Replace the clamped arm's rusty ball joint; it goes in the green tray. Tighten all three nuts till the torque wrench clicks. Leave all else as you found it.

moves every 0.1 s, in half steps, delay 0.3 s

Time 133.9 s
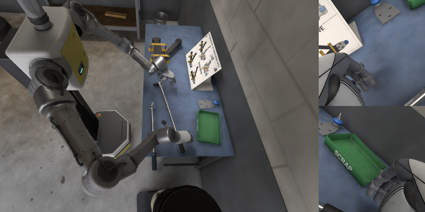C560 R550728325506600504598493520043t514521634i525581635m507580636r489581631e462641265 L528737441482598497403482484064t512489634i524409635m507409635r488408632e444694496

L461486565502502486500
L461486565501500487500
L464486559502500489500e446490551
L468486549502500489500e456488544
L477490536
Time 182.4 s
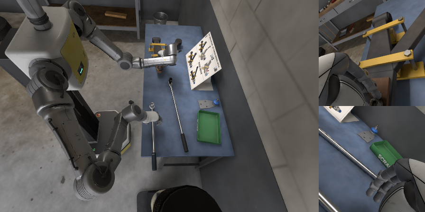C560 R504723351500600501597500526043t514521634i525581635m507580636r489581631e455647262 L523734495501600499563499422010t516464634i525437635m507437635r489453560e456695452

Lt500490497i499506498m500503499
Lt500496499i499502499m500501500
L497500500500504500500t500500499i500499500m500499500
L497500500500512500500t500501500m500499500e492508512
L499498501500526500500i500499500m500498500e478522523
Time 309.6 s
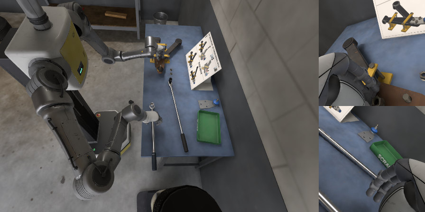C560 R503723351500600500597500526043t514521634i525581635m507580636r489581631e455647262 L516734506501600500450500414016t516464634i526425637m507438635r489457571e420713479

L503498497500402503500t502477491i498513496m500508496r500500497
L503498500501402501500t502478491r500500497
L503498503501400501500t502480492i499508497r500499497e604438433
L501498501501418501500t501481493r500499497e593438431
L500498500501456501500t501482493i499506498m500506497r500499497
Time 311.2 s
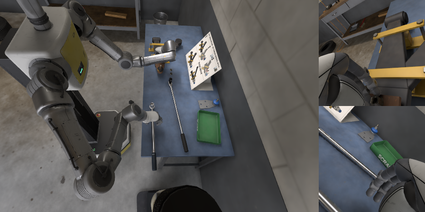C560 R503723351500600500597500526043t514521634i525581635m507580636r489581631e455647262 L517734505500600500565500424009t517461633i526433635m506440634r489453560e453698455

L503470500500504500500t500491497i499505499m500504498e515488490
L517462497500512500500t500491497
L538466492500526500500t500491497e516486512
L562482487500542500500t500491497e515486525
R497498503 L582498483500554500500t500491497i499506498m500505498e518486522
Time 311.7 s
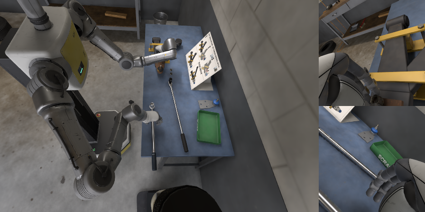C560 R503723351500600500597500526043t514521634i525581635m507580636r489581631e455647262 L518729505500600500563500423008t517460633i526432636m506440634r489453560e455696453

L591502482499562499500t500489497i499507498m500506498e522482515
L597500479499566499500t500487496i498508498
L597500479500566497500t501486495m500506497
L589516482500562497500t500487495i498507498
L566546488498554496500t500489496i499506498
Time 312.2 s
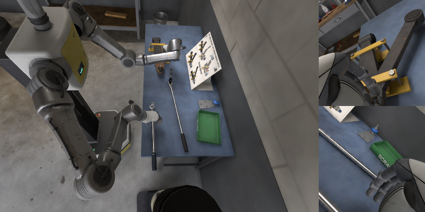C560 R503723351500600500597500526043t514521634i525581635m507580636r489581631e455646262 L537726501499600500526500403008t517461634i526432636m506440634r489453560e460691457

L539574493498542496500t500490497m500505498
L514594497498530496500t500489497
L501594499498520496500t500489496
L496584502498514496500t500488496
L496566502500512497500t500489496
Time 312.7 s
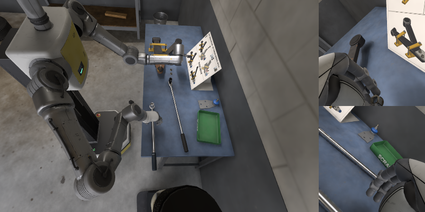C560 R503723351500600500597500526043t514521634i525581635m507580636r489581631e455647262 L554737497498600501480500402008t517461634i526432636m506440634r489453560e461690460

L496548502500510497500t500490497
L496530502t500490497i499505499
L497512503499502499500t500490497
L497502503t499494498i499503499m500503498
Lt499494498
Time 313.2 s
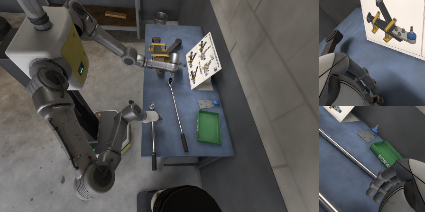C560 R503723351500600500597500526043t514521634i525581635m507580636r489581631e455646262 L555754496500600500469500405008t517461634i526432636m507440634r489453560e459692461

Lt499494498
L496500502t500496499i500501500m500502500
L496500502500498500500t500499500i500500501m500501500
Lt500501500i500499500m500499500
L496500502500502500500
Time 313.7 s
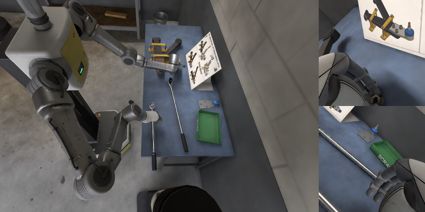C560 R503723351500600500597500526043t514521634i525581635m507580636r489581631e455646262 L555755497500600500468500405009t517461634i525433635m507440634r489453560e459692461

Li500498500m500499500
Lt500501500i500498500m500499500
L499496501t499504500i500494500m500495500
L497486500500498500500t499507500i500493500m500492500r500502505
L497472500i500495500m500492501r500503507
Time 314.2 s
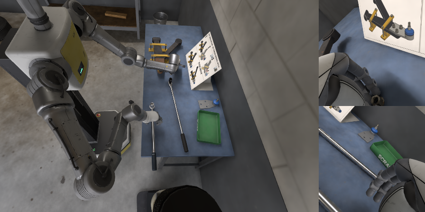C560 R503723351500600500597500526043t514521634i525581635m507580636r489581631e455647262 L554755497500600500468500405011t516463634i526432635m507439634r489453560e459693461

L496458502t499503500i500501500r500503507
L497460503i500503500r500501506
L499476501i500504500r500501504
Lr500500503
hold
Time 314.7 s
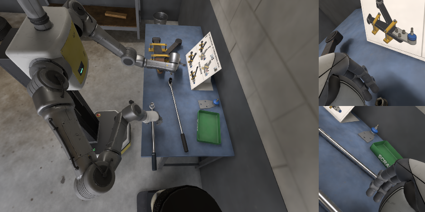C560 R503723351500600500597500526043t514521634i525581635m507580636r489581631e455646262 L554749497500600500469500405025t515469634i526426635m507430635r489456567e458693461

Lr500500501
L496488502t499503500i500496500m500496500
L496466502t499507500i500493500m500493500
L497442500t498510500i500490500m500490500
L497422500t498511500i500489500m500489500
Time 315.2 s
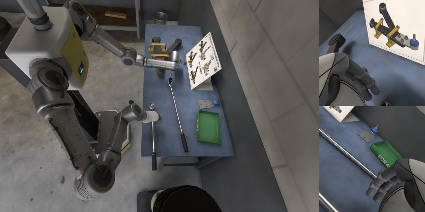C560 R503723351500600500597500526043t514521634i525581635m507580636r489581631e455646262 L554748497500600500469500405024t515469634i526430635m507430635r489456571e458693461

L497410500t498511500i500489500m500489500
L497398500t498511500i500489500m500489500
L489398495500498500500t498510500i500490500m500490500
L468408484503492500500m500493500
L445434468506486500500e487512479
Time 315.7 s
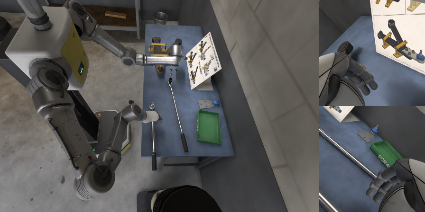C560 R503723351500600500597500526043t514521634i525581635m507580636r489581631e455646262 L554730496501600500469500405053t513484634i526414636m507414635r489457571e459692460

L422464454507480501500e468528470
L408488446510474501500e456538480
L403498442510472501500e450540492
L404502445510474501500e452536496
L406506448509474503500e454530473
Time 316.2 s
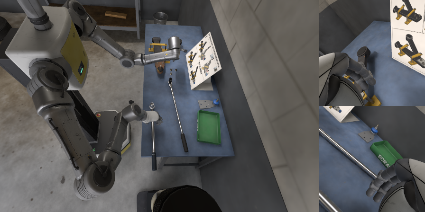C560 R503723351500600500597500526043t514521634i525581635m507580636r489581631e455647262 L542713489502600504479504402070t512492634i526406636m507406635r489457571e453698455

L421518456509478503500e458524455
L447538466506484503500e462520467
L470552483e472516495
L487552496500496503500e484510517
L494536503e492504520
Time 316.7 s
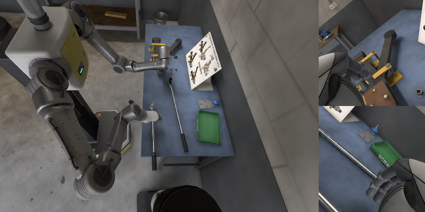C560 R503723351500600500597500526043t514521634i525581635m507580636r489581631e455647262 L520715477501599513500513401070t512492634i526406636m507406635r489457571e440706449

L497518503e500502511
hold
hold
hold
L499516501t500497500i500503500m500503500e498500511
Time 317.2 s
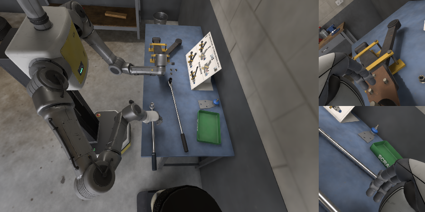C560 R503723351500600500597500526043t514521634i525581635m507580636r489581631e455647262 L518725476499599514503514401070t512492634i526406636m507406635r489457571e437708452

L497536503t500495500i500502500e493504519
L497548503t500499500i500501500m500501500e489506514
L497548503t500498500i500501500m500502500e490506505
L497538500t500501500m500501500e492504500
L497528500
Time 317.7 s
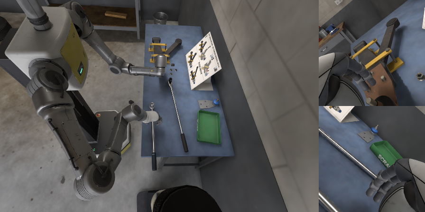C560 R503723351500600500597500526043t514521634i525581635m507580636r489581631e455647262 L518729475499599514503514401064t512489634i526408636m507408635r489457571e435709454

hold
L497504503
hold
hold
hold
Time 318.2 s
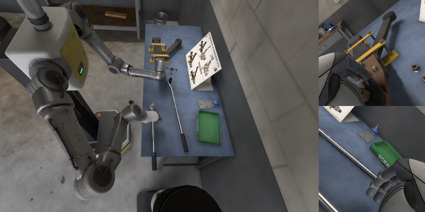C560 R503723351500600500597500526043t514521634i525581635m507580636r489581631e455647262 L518737475499599514503514401064t512489634i526409636m507409635r489457571e434710454

hold
hold
hold
L497498503
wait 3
Lt500497500i500503500m500504500
L499498501500498500500t501496500i500505500m500505500
L499498501500500500500m500505500
L499498501500502500500t501496500i500505500m500505500
Lt501496500i500505500m500505500
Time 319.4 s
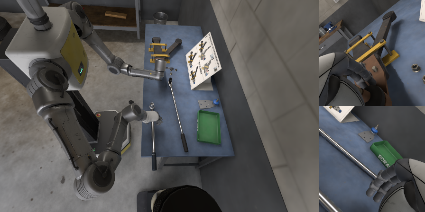C560 R503723351500600500597500526043t514521634i525581635m507580636r489581631e455647262 L518737475499599514503514401061t512488634i525410636m507411635r489457571e434710454

Lt501496500i500505500m500505500
Lt501496500i500505500m500505500
Lt501496500i500505500m500505500
Lt501496500i500505500m500501500
Lt501496500i500501500
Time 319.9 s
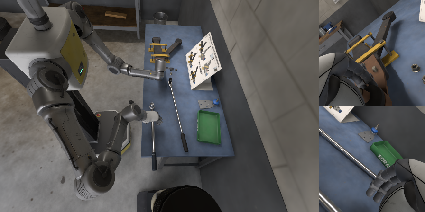C560 R503723351500600500597500526043t514521634i525581635m507580636r489581631e455647262 L518737475499599514502514401048t513482634i525418636m507419636r489457571e434710454

Lt500494499i500504499m500504499
Lt501481496i499510498m500511497r500500497
Lt503469491i498517496m499518494
Lt503466489i498519495m499519493r500500497
L499496501499500499500t503465489i498520495m499520493r500500497
L499494501496500499500t503466489r500500497
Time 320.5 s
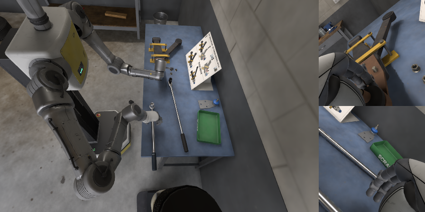C560 R503723351500600500597500526043t514521634i525581635m507580636r489581631e455647262 L518737476499599514502514401041t514478634i526421636m507421636r489457570e434710454

L499490501494498500500t503466489r500500497
L499486501494498500500t503465489r500499497
L499478501496500499500t503465488r500499497
L496470502496500499500t503466489m500519493r500499497
L496462502t503466489r500499497
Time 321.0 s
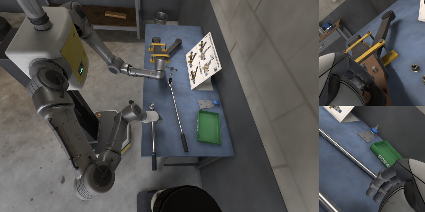C560 R503723351500600500597500526043t514521634i525581635m507580636r489581631e455647262 L518736476499599511503511401039t514477634i526422635m506422635r489456565e434709454

L497458500t503466489
L499450501t503466489r500499499e518490490
L499446501t503466489r500498499e518488475
L499444501t503466489e517486467
L497446500t503466489e519486465
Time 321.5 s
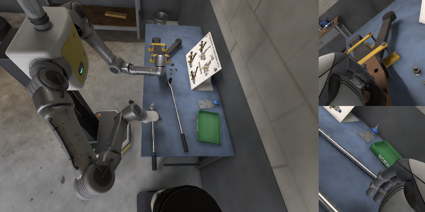C560 R503723351500600500597500526043t514521634i525581635m507580636r489581631e455647262 L518729475500600508503508400039t514477634i526421636m507421636r489455561e436708454

L497448500t503466489e519486468
L497456500t503466489e518488473
L497470503t503466489e512490484
L497486503t503466489
L497494503t503466489
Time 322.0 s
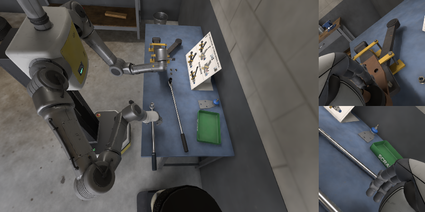C560 R503723351500600500597500526043t514521634i525581635m507580636r489581631e455647262 L518717475500600508503508400039t514477634i526421636m507421636r489453560e440705445

Lt503466489
Lt503466489 B500500499
Lt503466489 B501500494
Lt503466489 B502500486
Lt503466489 B503501476
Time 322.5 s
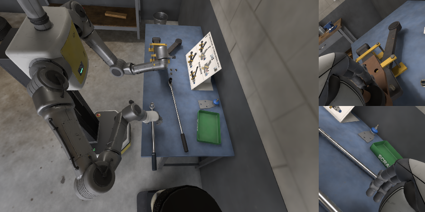C560 R503723351500600500597500526043t514521634i525581635m507580636r489581631e455647262 L518715476499600508503508400039t514477634i526421636m507421636r489453560e440705444

Lt503466489 B504501465
Lt503466489 B505501455
Lt503466489 B506502446
Lt503466489 B507502438
Lt503466489 B508502431
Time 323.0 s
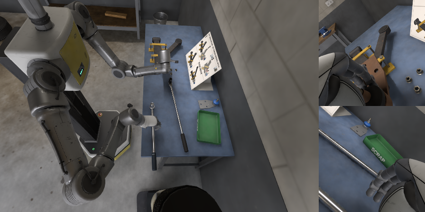C560 R500723340500600500599500516043t514521634i525581635m507580636r489581631e443646256 L527715462500600508493508401039t514477634i526421636m507421636r489453560e446705438

Lt503466489 B508502425
Lt503466489 B509502420
Lt503466489 B509502417
Lt503466489 B510503415
Lt503466489 B509503414
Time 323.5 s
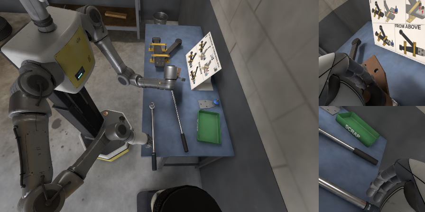C560 R486723312500600500600500491043t514521634i525581635m507580636r489581631e410646245 L542715424502600508469508405039t514477634i526421636m507421636r489453560e459705421

L497494503501500499500t503466489 B510502415
Lt503466489 B509502417
Lt503466489 B509502420
Lt503466489 B508502425
Lt503466489 B508502431
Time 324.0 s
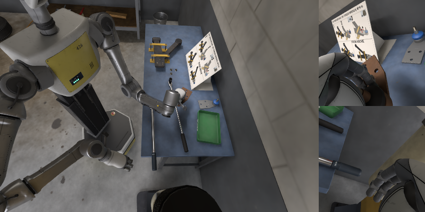C560 R461723285500600500593500462043t514521634i525581635m507580636r489581631e369646243 L547714375505600507442509419039t514477634i526421636m507421636r489453560e467705397

L500496506t503466489 B507502438
Lt503466489 B506502446
Lt503466489 B505502455
Lt503466489i497520495 B504501465
Lt503466489 B503501475
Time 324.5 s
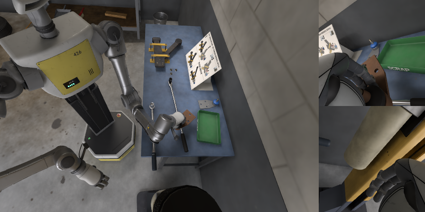C560 R436723270500600500581500441043t514521634i525581635m507580636r489581631e337647251 L541715337506600506425509435039t514477634i526421636m507421636r489453560e468705378

Lt503466489 B502501486
Lt503466489
Lt503466489
Lt503466489
Lt503466489
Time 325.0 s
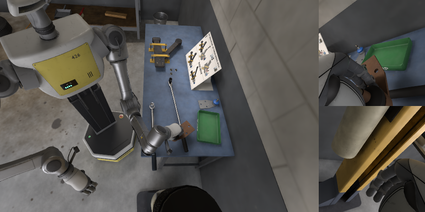C560 R427723266500600500576500435043t514521634i525581635m507580636r489581631e327647255 L537715325507600505420509441039t514477634i526421636m507421636r489453560e468705371

Lt503466489
Lt503466489
Lt503466489
Lt503466489
Lt503466489
Lt503466489
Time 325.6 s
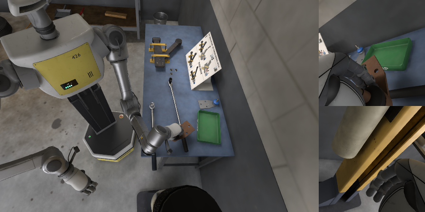C560 R427723266500600500576500435043t514521634i525581635m507580636r489581631e327646255 L538715325507600505420509441039t514477634i526421636m507421636r489453560e468705371

L502494504t503466489
L512496511501512499500t503466489e519506518
L527496520500526500500t503466489e537514543
L545498531501540501500t503466489e547518561
L555496538504550501500t503466489e547518566
L562498542504558501500t503466489e546518574
L566498543504562501500t502466489e549514579
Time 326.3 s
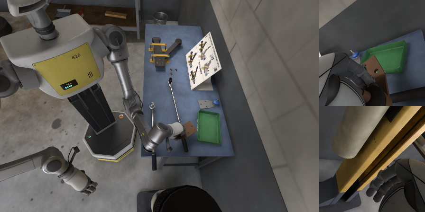C560 R427723266500600500576500435043t514521634i525581635m507580636r489581631e327646255 L543715328507600505411508454039t514477634i526422636m507422636r489453560e474708378

L569496546504562501500t502466489e556508586
L569496546504562501500t502466489e565500597
L571498547503564500500t502466489e567492598
L569498546501564501500t502466489e562486594
L569496546501564501500t502466489
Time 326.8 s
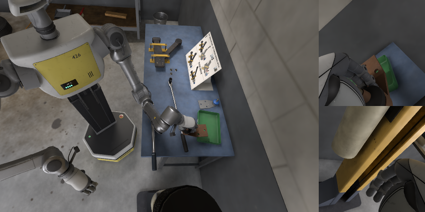C560 R427723266500600500576500435043t514521634i525581635m507580636r489581631e327646255 L560716338506600506400506506039t514477634i526422636m507422636r489453560e487710399

L569494546501564501500t502466489
L569496546503564500500t502466489
L569496546501564501500t502466489
L569496546501562501500t502466489
L569494546501562501500t502466489
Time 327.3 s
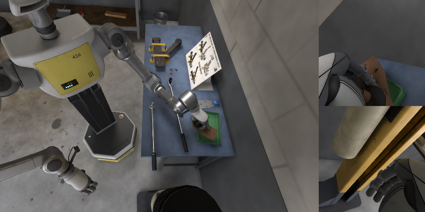C560 R427723266500600500576500435043t514521634i525581635m507580636r489581631e327646255 L578717349507600506419502559039t514477634i526422636m507422636r489453560e503704421

L571494545501564501500t502466489
L569494543501564501500t502466489
L565494542501560501500t502466489
L561492541500554503500t502466489
L552492535495546509500t502466489
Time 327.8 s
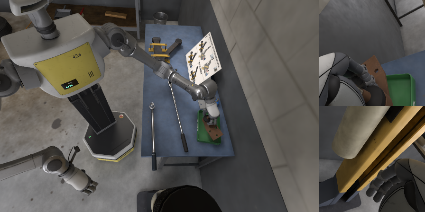C560 R427723266500600500576500435043t514521634i525581635m507580636r489581631e327647255 L596719359507600507463496593039t514477634i526422636m507421636r489453560e521688435

L542490528489538514500t502466489
L523490516490522510500t502466489
L507490507494508503500t502466489
Lt502466489
L494490500t502466489
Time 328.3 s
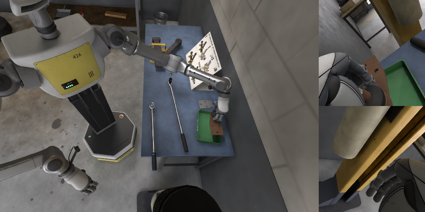C560 R428723266500600500576500435043t514521634i525581635m507580636r489581631e327647255 L608719367500600501500499600039t514477634i526422636m507422636r489453560e533672430

Lt502466489
Lt502466489
L496492499t502466489
L494490497t502466489
Lt502466489
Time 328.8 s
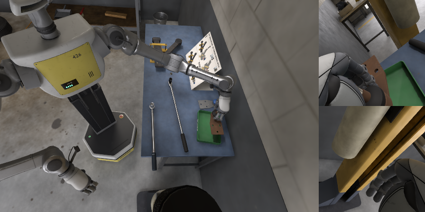C560 R427723266500600500576500435043t514521634i525581635m507580636r489581631e327647255 L608719367501600501500499600039t514477634i526422636m507421636r489453560e533672430

L494492500497500500500t502466489
Lt502466489
Lt502466489
L496500502t502466489
L496520504t502466489
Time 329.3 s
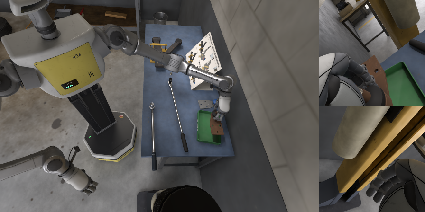C560 R427723266500600500576500435043t514521634i525581635m507580636r489581631e327647255 L608719366500600500500500600039t514477634i526422636m507422636r489453560e533673430

L496544507t502466489
L495564509t502466489
L495576509t502466489
L495582506497502500500t502466489
L497576503t502466489
